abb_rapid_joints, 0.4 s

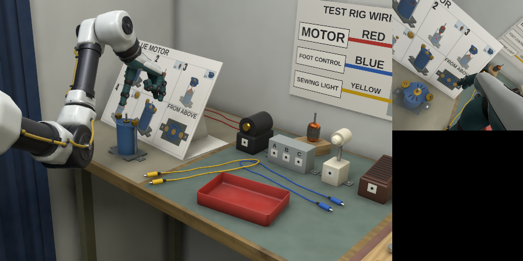R joints 54 11 87 -10 -110 30, 586 -354 1054, -3 8 -100, 75 -66 -8, 96, tips 15 -12 123, 24 105 124, 6 106 125, -10 40 66, -21 39 60. Torso joints 329. Base. Camera -661 -599 1477, 92 7 -38, 9 -100 2
MoveAbsJ [53.8,10.7,87.0,-10.3,-109.8,29.5], vmax, fine, tool0;
g_MoveTo 96.0;
Set_thumb [15.1,-12.3,123.0];
Set_index [23.9,105.4,124.3];
Set_middle [6.1,106.3,125.3];
Set_ring [-9.9,40.1,66.2];
Set_little [-21.2,39.5,60.0];
Set_torso [329.1];
Set_base [0.0,0.0,0.0];

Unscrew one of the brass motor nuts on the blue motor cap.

MoveAbsJ [58.4,4.6,77.9,-24.0,-110.7,40.9], vmax, fine, tool0;
Set_thumb [14.9,-12.0,123.1];
Set_index [23.1,105.6,124.2];
Set_middle [6.0,106.3,125.3];
Set_ring [-10.0,40.2,66.6];
Set_little [-21.0,39.5,60.1];
